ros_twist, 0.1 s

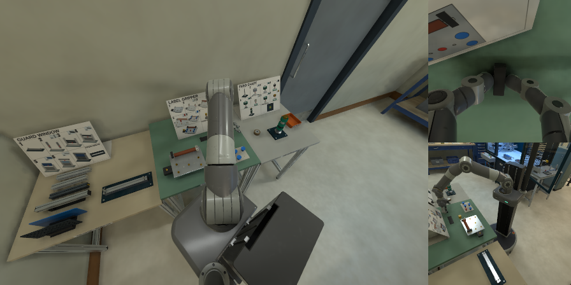R 484 -503 24, 0 0 -100, -71 -70 0, 15, tips 0 -21 176, 30 121 161, 0 18 178, -30 125 157. Base. Head -45 53. Camera -8 104 884, 42 -43 -80, -71 -70 0

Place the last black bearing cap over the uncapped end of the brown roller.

twist: {linear: {x: 0.000, y: 0.000, z: 0.000}, angular: {x: 0.00, y: 0.00, z: 0.00}}
gripper: {position: 0.000}
thumb: {thumb_x: 0.000, thumb_y: 0.013, thumb_z: 0.000}
index: {index_x: 0.000, index_y: 0.000, index_z: 0.000}
middle: {middle_x: 0.000, middle_y: -0.013, middle_z: 0.001}
ring: {ring_x: 0.000, ring_y: 0.000, ring_z: 0.000}
cmd_vel: {linear: {x: 0.000, y: 0.000}, angular: {z: 0.00}}
head: {pan: 0.00, tilt: 0.00}
